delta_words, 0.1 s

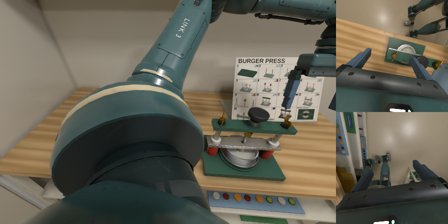R 350 220 -269, 0 100 0, 30 0 -95, 110. L 372 219 297, -2 96 -29, -100 0 7, 110. Base. Head 72 39. Camera 483, 0 64 77, 100 0 0

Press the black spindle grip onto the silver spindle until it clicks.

R right 0 tipaway 0 L right 27 down 2 near 3 tipaway 0 B500500500
